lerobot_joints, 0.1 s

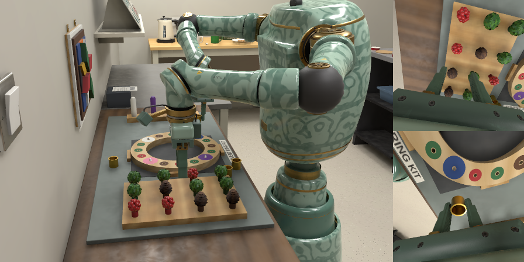R joints 102 33 -113 126 -130 99 -24, 354 -158 89, -2 -20 -98, 100 -5 -1, 29. L joints 92 64 -88 105 120 -105 72, 471 345 144, 0 0 -100, -4 -100 0, 48. Torso joints 308. Base. Camera 564 1165 557, -14 -92 -36, -99 15 0
{"right_j1.pos": 101.6, "right_j2.pos": 33.0, "right_j3.pos": -113.1, "right_j4.pos": 126.2, "right_j5.pos": -129.5, "right_j6.pos": 99.5, "right_j7.pos": -23.7, "right_grip.pos": 26, "left_j1.pos": 91.7, "left_j2.pos": 64.2, "left_j3.pos": -87.8, "left_j4.pos": 104.7, "left_j5.pos": 119.6, "left_j6.pos": -105.4, "left_j7.pos": 71.7, "left_grip.pos": 44, "t1.pos": 307.8, "forward.pos": 0.0, "left.pos": 0.0, "turn_left.pos": 0.0}

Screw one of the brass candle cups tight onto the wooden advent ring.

{"right_j1.pos": 99.9, "right_j2.pos": 24.3, "right_j3.pos": -110.2, "right_j4.pos": 120.0, "right_j5.pos": -127.7, "right_j6.pos": 100.4, "right_j7.pos": -21.7, "right_grip.pos": 17, "left_j1.pos": 91.6, "left_j2.pos": 64.2, "left_j3.pos": -87.8, "left_j4.pos": 104.7, "left_j5.pos": 119.6, "left_j6.pos": -105.4, "left_j7.pos": 71.7, "left_grip.pos": 44, "t1.pos": 307.8, "forward.pos": -0.1, "left.pos": -0.1, "turn_left.pos": 0.0}
